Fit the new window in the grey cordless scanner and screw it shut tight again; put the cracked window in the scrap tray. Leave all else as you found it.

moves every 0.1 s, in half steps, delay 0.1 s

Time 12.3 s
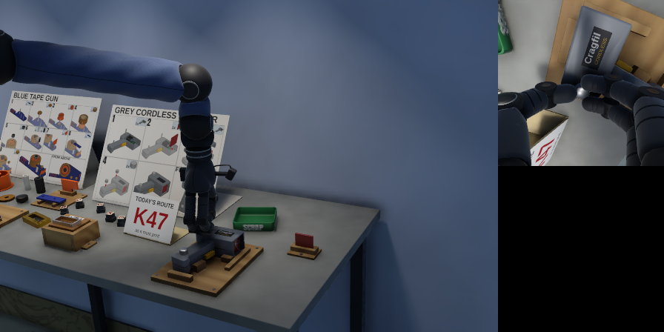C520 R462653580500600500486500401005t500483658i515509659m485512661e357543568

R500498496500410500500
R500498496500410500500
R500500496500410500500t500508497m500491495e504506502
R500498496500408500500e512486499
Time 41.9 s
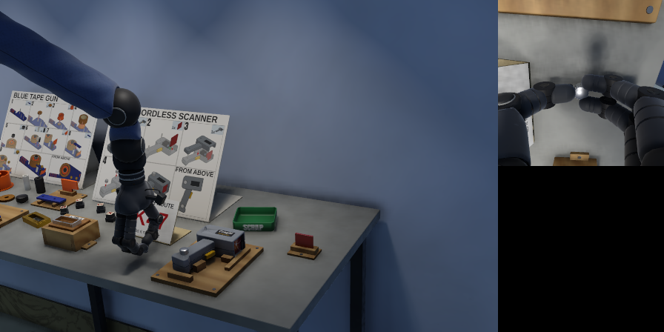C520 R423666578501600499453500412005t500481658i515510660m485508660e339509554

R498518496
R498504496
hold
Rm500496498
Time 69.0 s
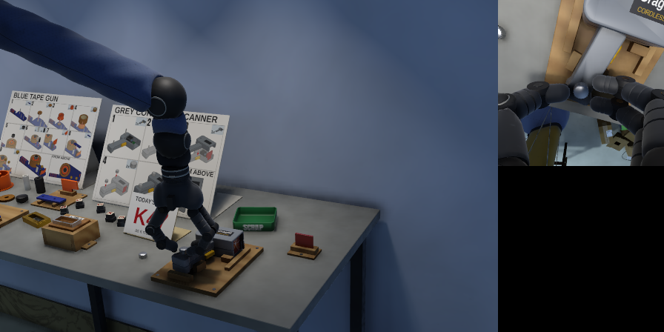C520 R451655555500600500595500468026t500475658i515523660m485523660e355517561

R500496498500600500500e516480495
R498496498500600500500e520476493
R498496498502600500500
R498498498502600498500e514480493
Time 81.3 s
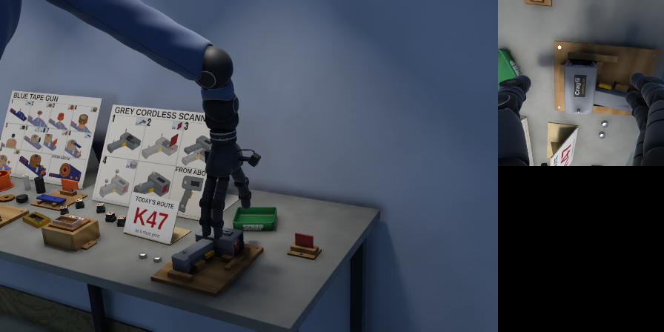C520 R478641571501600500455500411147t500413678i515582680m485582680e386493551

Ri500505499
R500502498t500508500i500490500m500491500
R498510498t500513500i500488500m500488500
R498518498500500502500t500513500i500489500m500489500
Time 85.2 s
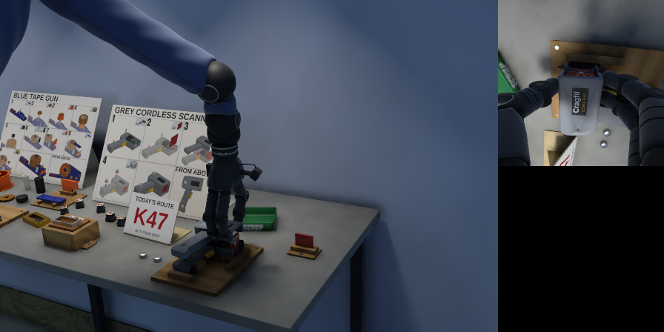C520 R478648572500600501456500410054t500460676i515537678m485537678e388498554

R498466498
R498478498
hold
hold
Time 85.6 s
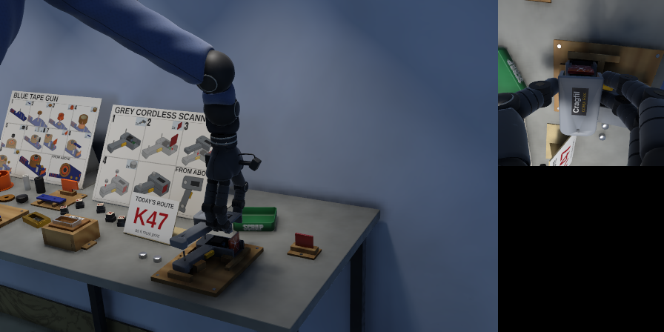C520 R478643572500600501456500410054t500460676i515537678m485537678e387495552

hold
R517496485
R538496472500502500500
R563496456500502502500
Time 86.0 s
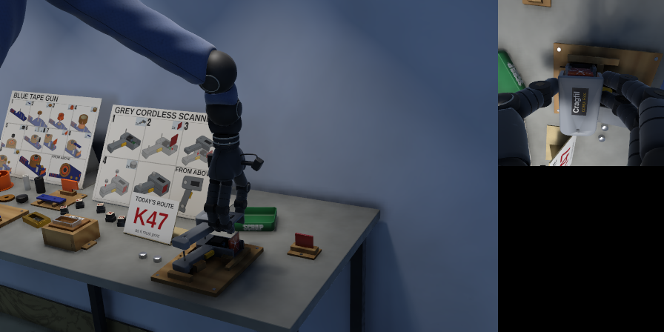C520 R480643570500600500455500410054t500460676i515537678m485537678e388495552

R579498447500502502500e586510493
R588498440500502502500e592512490
R590498438500504502500e593516488
R588504440e593522488
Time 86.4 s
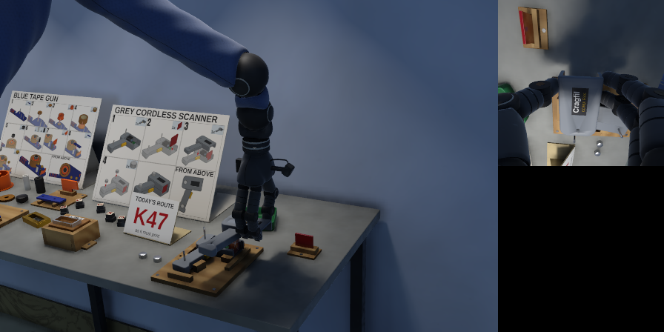C520 R497644559498600500454499411054t500460676i515537678m485537678e403496550

R579516447500502500500e589528488
R554544461
R527568478
R507574492
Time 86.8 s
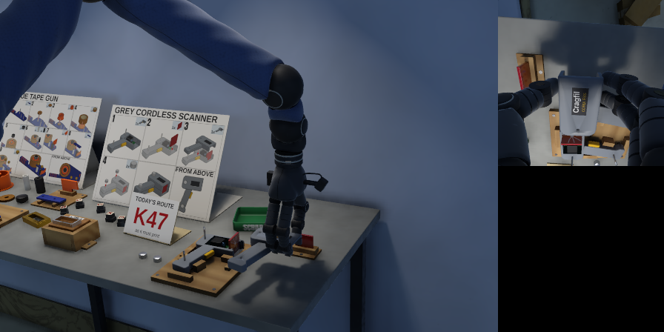C520 R512651550497600500453499412054t500460676i515537678m485537678e419501548

R500562498
R498544498
R498524496
R498510496502502500500
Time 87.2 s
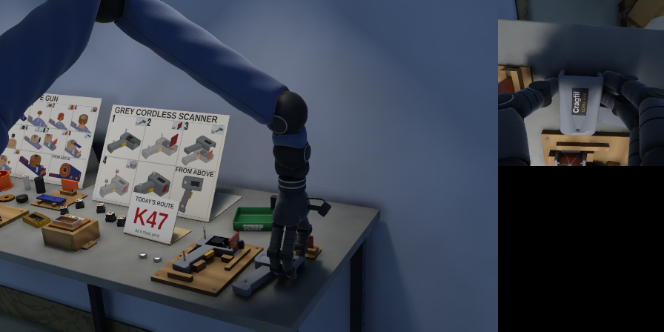C520 R513663550498600500453499412054t500460676i515537678m485537678e424511551

hold
R498496498
hold
hold
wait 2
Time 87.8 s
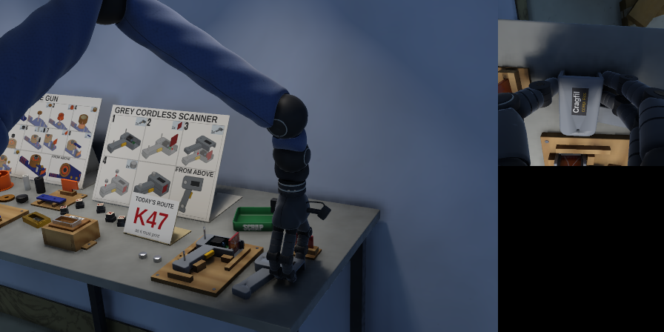C520 R513664550498600500452499412054t500460676i515537678m485537678e425512552

R498496500
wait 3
Rt500510498i500492498m500492498
Rt500501500i500499500m500499500
Rt500498500i500501500m500502500
Rt500497500i500503500m500503500
Rt500497500i500504500m500504500
R498494498t500493500i500508500m500508500
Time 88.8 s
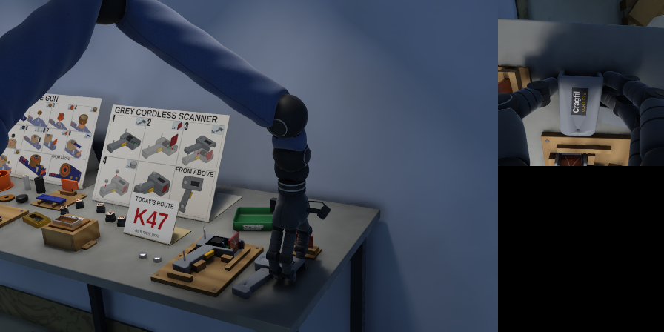C520 R513664550498600500452499412060t500457676i515539678m485540678e425512552

R498480498t500495500m500506500
R498462498
R496436500500496500500e491466487
R490416503502490498500e477454485
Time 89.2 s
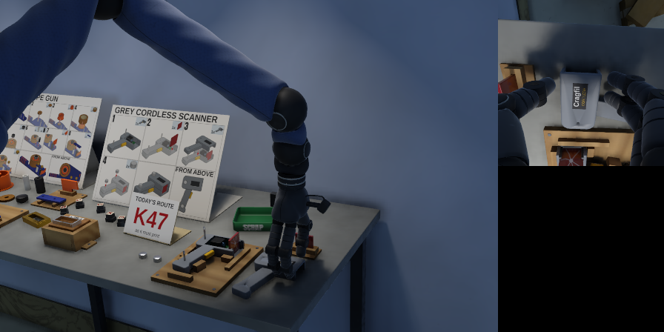C520 R512659550498600500452499412071t500452676i515546678m485546678e423509551

R471420514511462489500e444464502
R448438527519432481500e413482518
R432466534520414475500e402504528
R430486537520408469500e406518532
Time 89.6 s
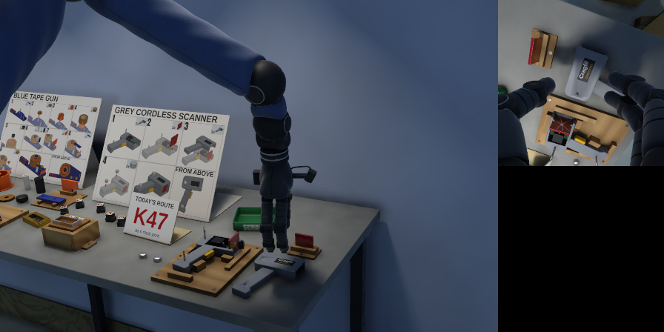C520 R505645555506599511485511402072t500452676i515547678m485546678e410500551

R430496537518406463500e406528532
R430498537515408459500e410530528
R428498537513410453500e405536526
R430496535509416449500e409540522
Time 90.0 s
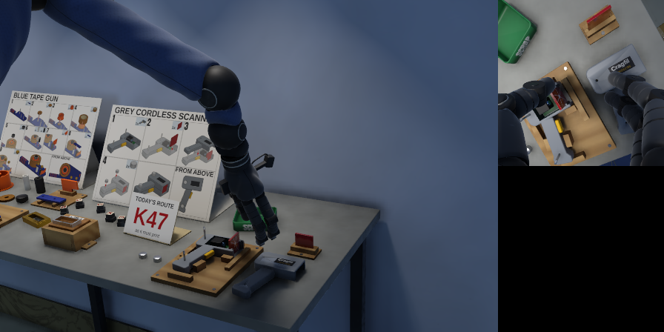C520 R491644564519593531554516418072t500452676i515547678m485546678e388504556

R438496530505428452500
R452498525503442460500
R473498514503466478500
R490498503501488492500
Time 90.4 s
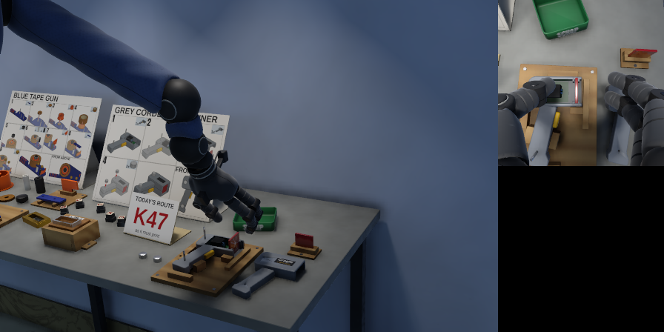C520 R479644570528584546589495454072t500452676i515547678m485546678e369511560

hold
hold
hold
hold
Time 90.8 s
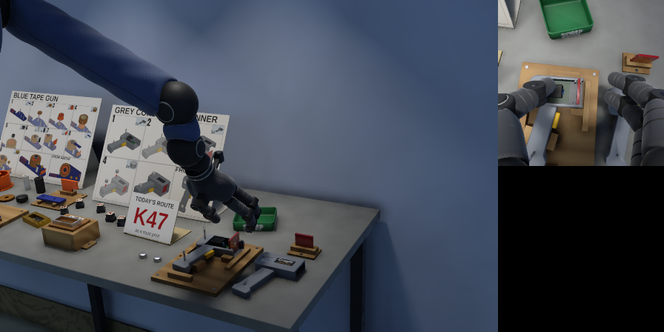C520 R479644571529584547589494456072t500452676i515547678m485546678e367512560

R498502498t500508500i500492500m500492500
R500508498t500512500i500488500m500488500
R500510498t500512500i500488500m500488500
R498510498t500512500i500488500m500488500
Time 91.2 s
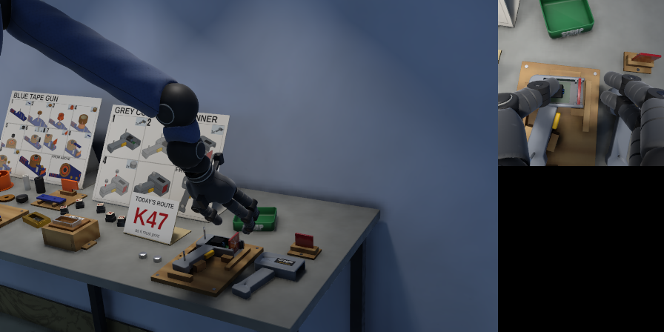C520 R479645571529584547589494456056t500460677i515539678m485538678e367513561

R498510498t500512500i500488500m500487500
R498510498t500512500i500488500m500487500
R498510498500502500500t500501500i500499500m500499500
R498510498t500504499i500496499m500496499
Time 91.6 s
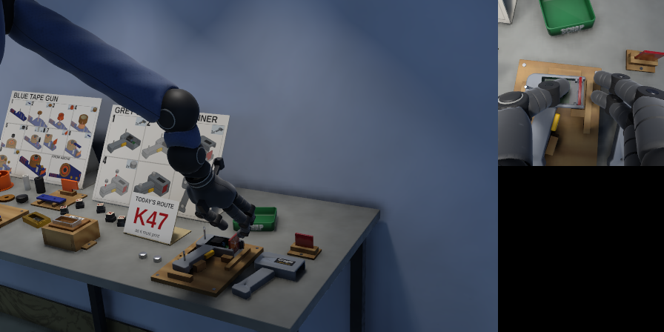C520 R479648571529584547589494456028t500474677i515525678m485524678e368515562

R498512498t500503500i500496500m500496500
R498512498e512512505
R498512498t500504500i500495500m500496500e512514505
R498510498t500503499i500497499m500497499
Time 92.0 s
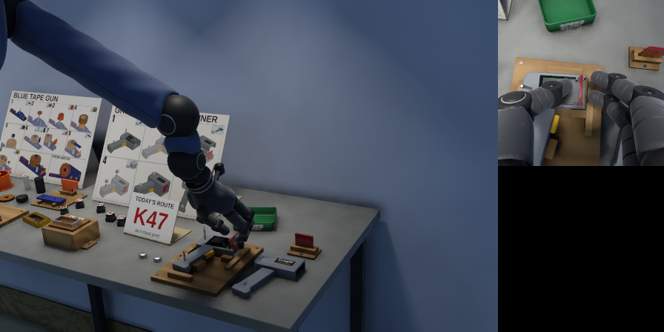C520 R479652571529584546589494455022t500477676i515522678m485521678e368517563

R498512496t500508498i500494498m500494498
R498512498t500501500i500499500m500498500
R500512498t500503499i500497499m500497499
R500512498t500497501i500502501m500503501
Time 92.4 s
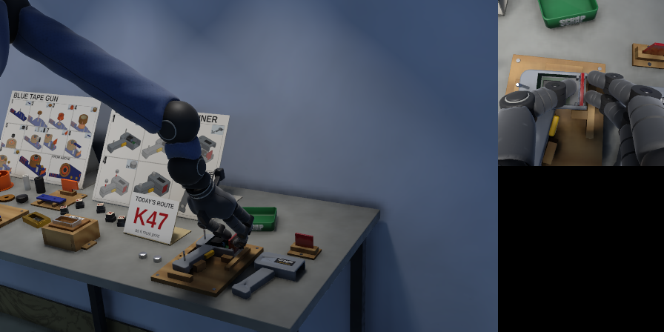C520 R479655571529584546589494455013t500482675i515518677m485517677e369520564

hold
hold
R498496496
hold
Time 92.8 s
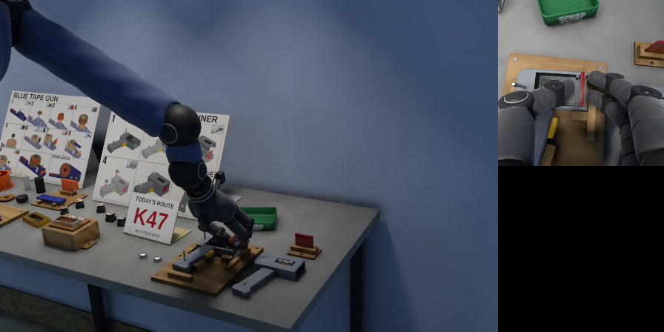C520 R479656571529584546589494455017t500480676i515519678m485519678e369522564

hold
Rt500499501
Rt500503501i500496500m500495500
R500496498
Rt500505500i500495500m500495500
Rt500506500i500495500m500495500
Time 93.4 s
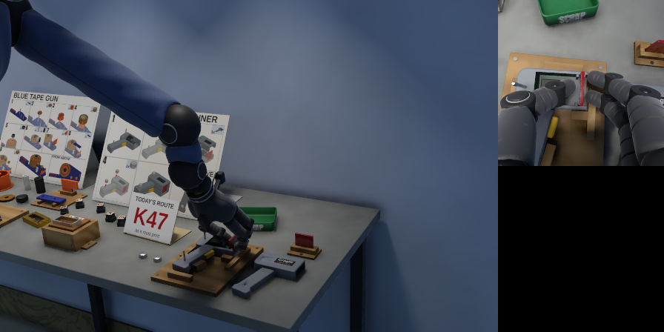C520 R479657571529584546589494455013t500482677i515517678m485516678e369522564

Rt500506500i500495500m500495500
Rt500505500i500495500m500495500
Ri500495500m500495500
Rt500503498i500498499m500498499
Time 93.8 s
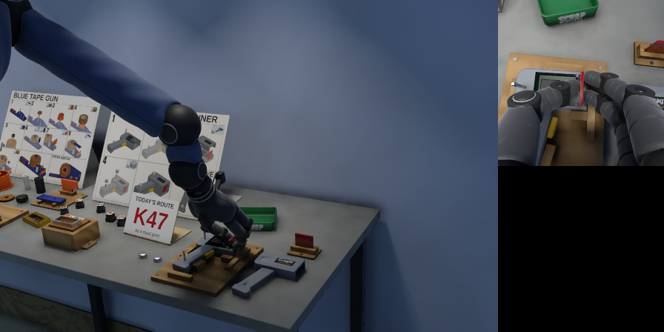C520 R479656571529584546589494455003t500487677i515513678m485512678e369522564

Rt500508496i500496497m500495497
Rt500512494i500493496m500492496
R500492498t500512494i500492496
R500482498t500511495i500492497
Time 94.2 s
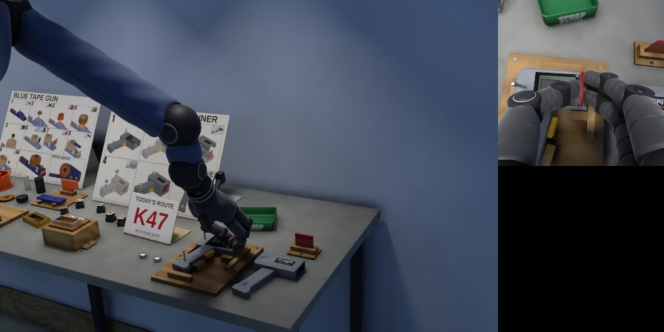C520 R479656571529584546589494455001t500488676i515512677m485511678e369522564

R498470498
R498464498
R498458498500498502500e503470490
R498454498e503466488
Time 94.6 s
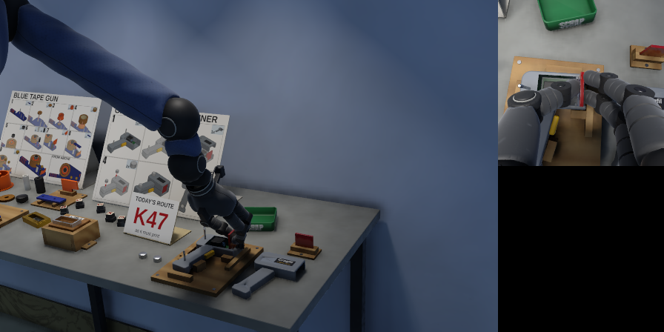C520 R479652571529584546589494455000t500489676i515512677m485511678e368519563

R500462498500500500500e499476490
hold
hold
hold
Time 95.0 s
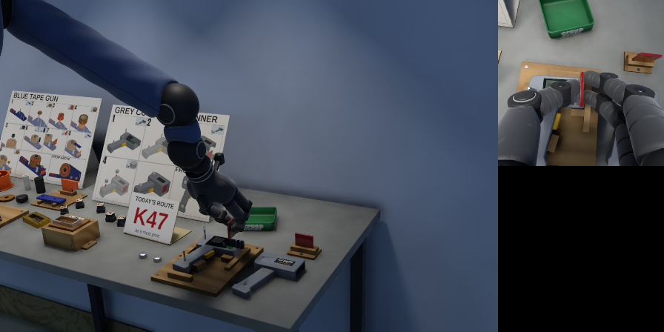C520 R479645571528584546589495455000t500489676i515512677m485511678e368512561

hold
R498472500
R499446508500500498500
R496434534499502492500
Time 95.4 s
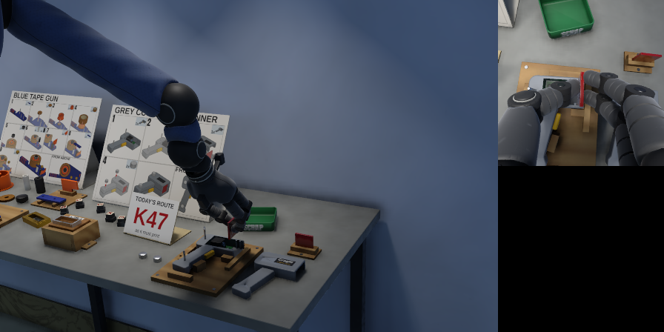C520 R479644571528584546589495455000t500489676i515512677m485511678e367511560

R496440562499506484500e407514494
R498462588499508478500e390548501
R499486602498508476500e390578509
R499508604500508476500e401598512
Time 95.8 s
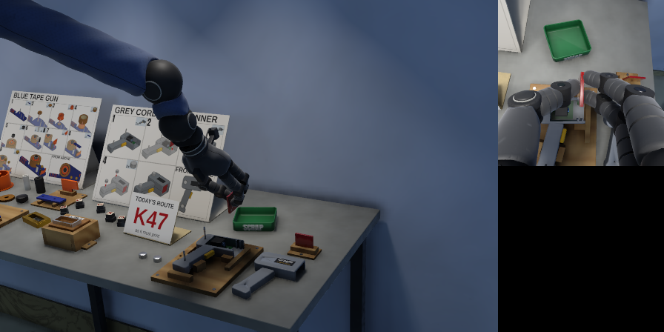C520 R479632583538581545587486453000t500489676i515512677m485511678e350512558

R498520592502508476500e414598509
R496534558501506484500
R496538526501504490500
R500526504
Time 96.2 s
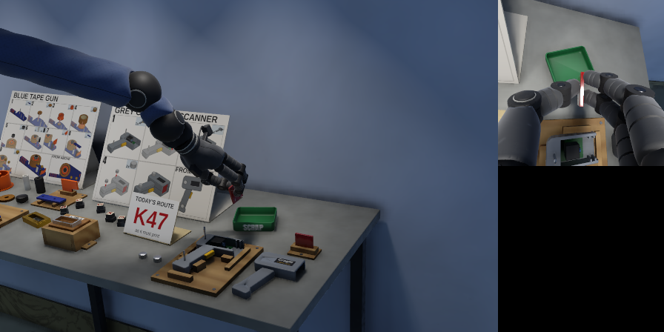C520 R479637602551575542582474448000t500489676i515512677m485511678e334529559

Rm500491496
hold
hold
R513506511
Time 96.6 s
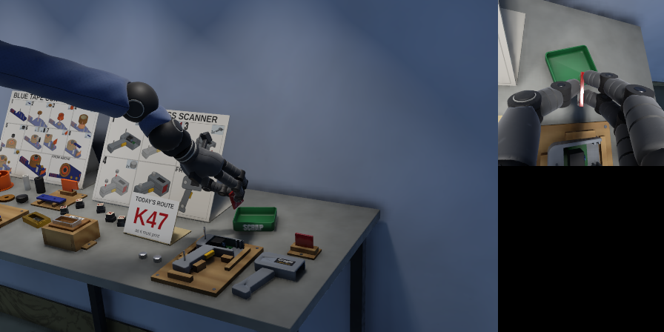C520 R479640603553574542581473448000t500489676i515512677m485511678e332533560

R528516526
R545526541e558532524
R551532547e562532524
R545536541
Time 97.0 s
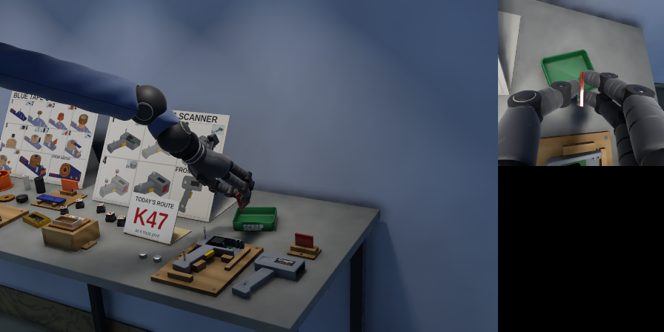C520 R485644608553574542581472448000t500489676i515512677m485511678e338537563

R532540530
R517542515
R504542504
R500534496e512530507
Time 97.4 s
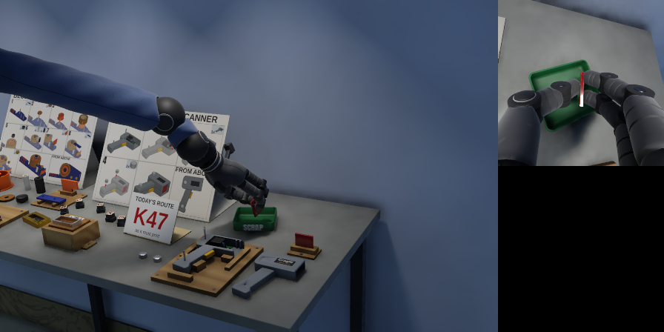C520 R492653616553574542581472448000t500489676i515512677m485511678e346545566

R498520496
R498508496
R498500498
hold
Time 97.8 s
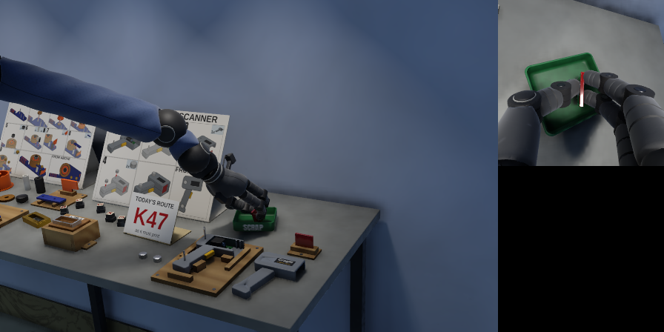C520 R493659615553574542581472448000t500489676i515512677m485511678e347548567

hold
Rt500508497i500494498m500494498
Rt500503499i500498499m500498499
Rt500499500i500501500m500501500
R498494496t500498500i500502500m500502500
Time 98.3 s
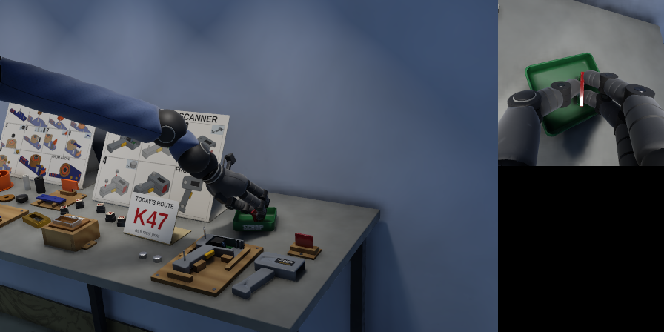C520 R493659615553574542581472448001t500488676i515512678m485511678e347548567

R496486496t500497500i500503500m500503500
R494474494t500496500i500504500m500504500
R494468492t500488500i500511500m500511500
R491462491i500509500
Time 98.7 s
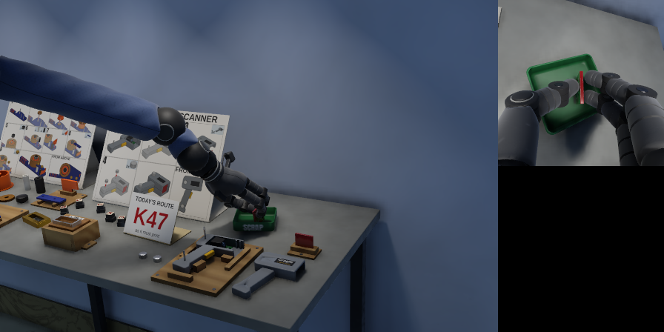C520 R492657615553574542581472448007t500485676i515515678m485514678e346547567

R489446489m500508500e494464492
R485424487
R485408481502502504500
R486402475505508508500i500501500e495428482
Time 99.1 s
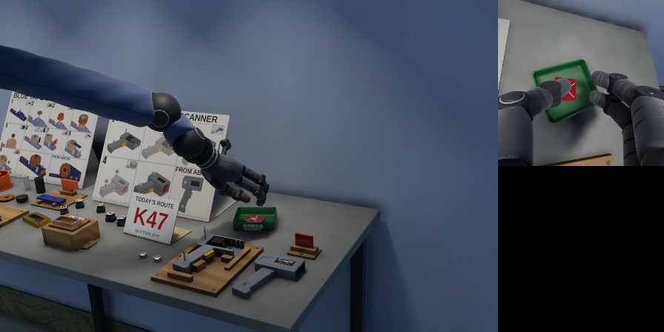C520 R490647613553574542581472448027t500474676i515524678m485524678e343539565

R500422466509518511500e515430485
R516444463513524517500
R524468462515528519500
R526476464515528519500
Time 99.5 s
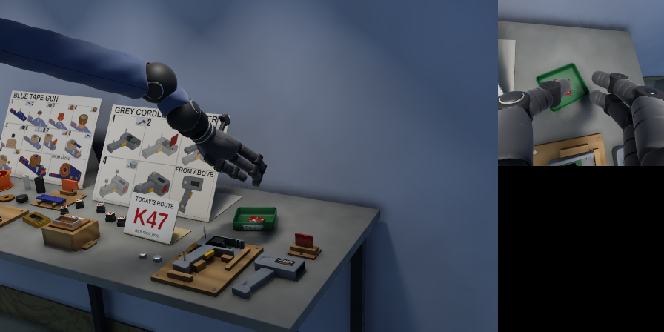C520 R490631607551575541576483437028t500474676i515524678m485524678e344524561

R524484466515528519500
R526486464515530519500
R528492464513530519500e558466496
R528494466513530519500
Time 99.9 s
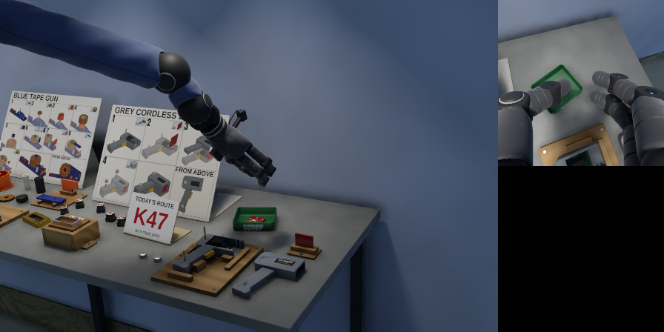C520 R496628600549578539562501422028t500474676i515524678m485524678e353515560

R528494468513530519500
R526496468511530521500
R528496468509530521500
R528496468507530522500
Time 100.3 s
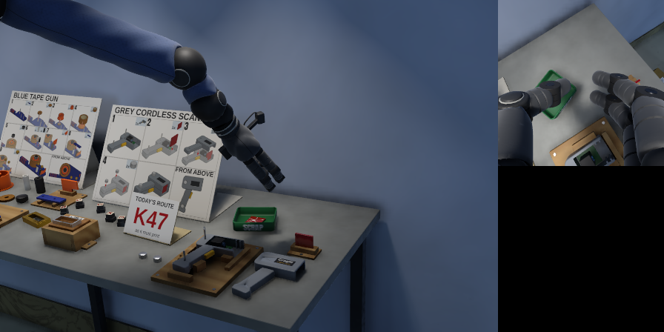C520 R502627593546581536542516411028t500474676i515524678m485524678e365507558

R526494468505530522500e569470488
R526494470503528522500
R526494470502530524500
R524496472500530524500
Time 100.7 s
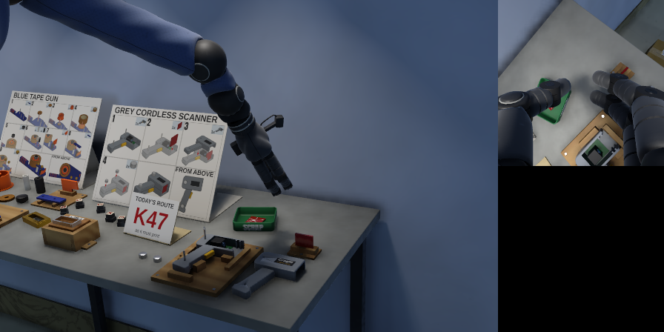C520 R508627587540587530518525405028t500474676i515525678m485524678e377500555

R524494472498528524500
R523494477494526524500
R523494477492526527500
R521496477490526527500
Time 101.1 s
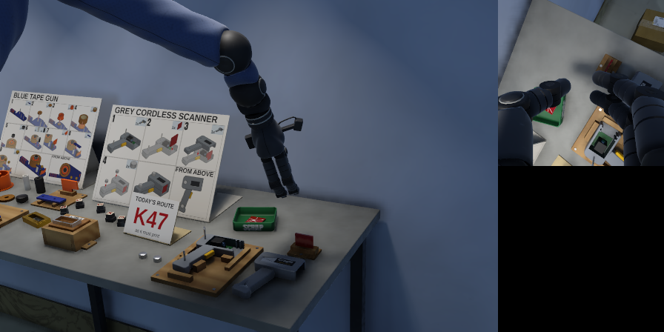C520 R513627582529593521493524403028t500474676i515525678m485524678e391495551

R521500479488524525500e593494476
R521506479486524525500
R521516479484524525500
R521530479483524523500
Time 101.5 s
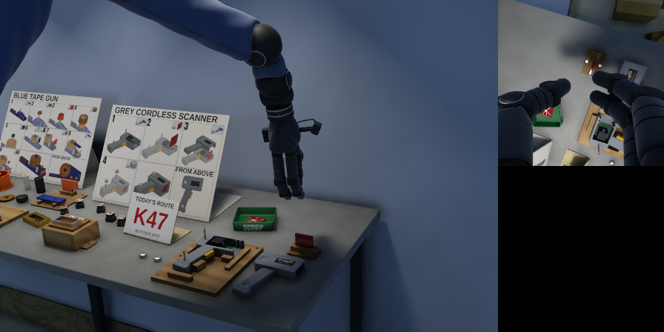C520 R518628577514599509472512405028t500474676i515525678m485524678e408492546

R517556483485522519500
R513574485489518515500
R505574490495510510500
R502556494498504504500
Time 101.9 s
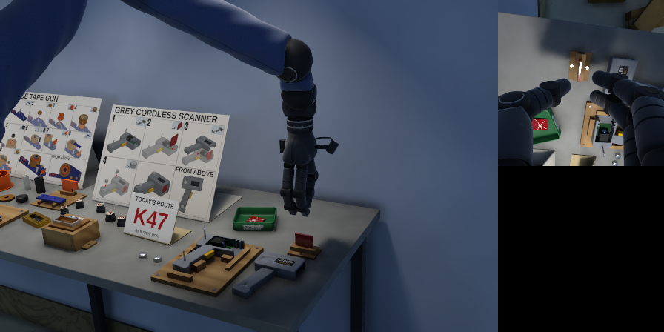C520 R521640573500600496456496410028t500474676i515525678m485524678e426499545

R498528496
hold
hold
hold
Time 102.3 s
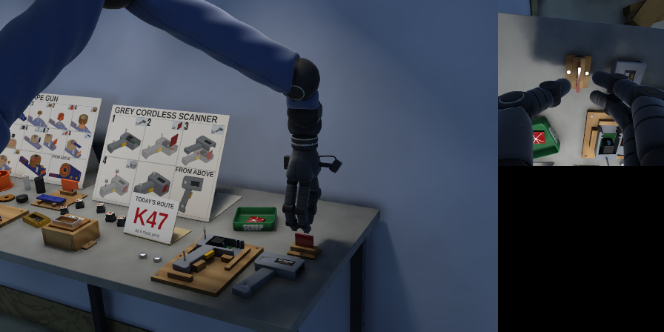C520 R522648573498600495455495411028t500474676i515525678m485524678e429504546

R498512502t500503500i500497500m500497500
R496528504500498500500i500498500m500498500
R496536502i500498500m500498500
R498532500t500503499i500498499m500498499
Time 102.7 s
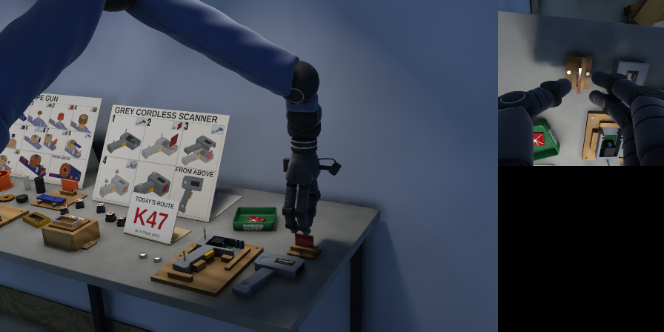C520 R521651573498600495455495411024t500476676i515523678m485523678e430506547

R500524498t500507498i500495499m500495499
R498518496t500502500i500499500m500499500e520522501
Rt500503499i500498500m500498500
R498500498t500496501i500502501m500502501
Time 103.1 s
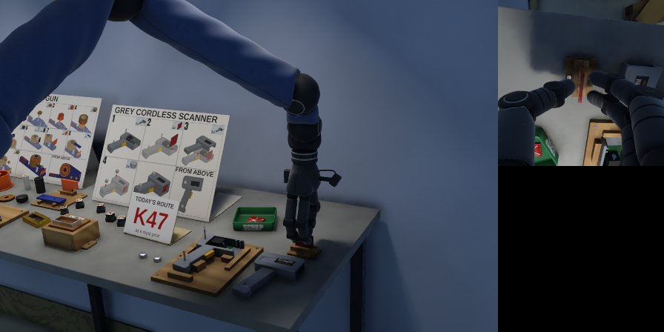C520 R522658574498600495456494411016t500481675i515520677m485519677e431510548

hold
R498496498
Rt500503501i500497500m500497500
Ri500495500m500495500
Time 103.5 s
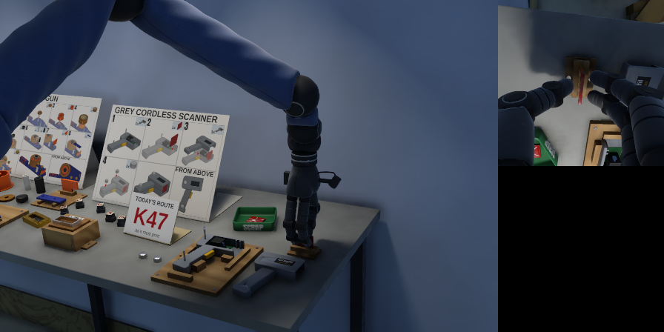C520 R521658574498600495456495411021t500478676i515521678m485521678e432510548

Rt500504500
Rt500505500i500495500m500495500
Rt500505500i500495500m500495500
Rt500505500i500495500m500495500
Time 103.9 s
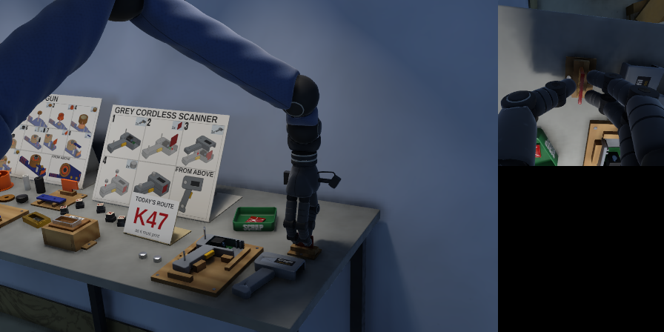C520 R521658574498600495456495411012t500482677i515516678m485516678e432510548

Rt500505500i500495500m500495500
Rt500505500i500495500m500495500
Rt500501500i500499500m500499500
Rt500504497i500497498m500497498
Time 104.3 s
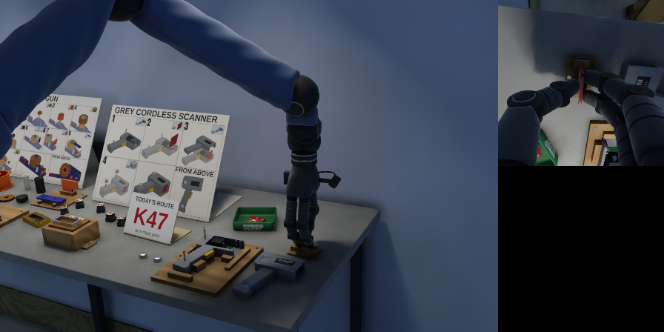C520 R521658574498600495456495411002t500487677i515512678m485511678e432510548

R498496498t500509496i500494497m500494497
R500486498t500512494i500491496m500491496
R500474498
R498460498
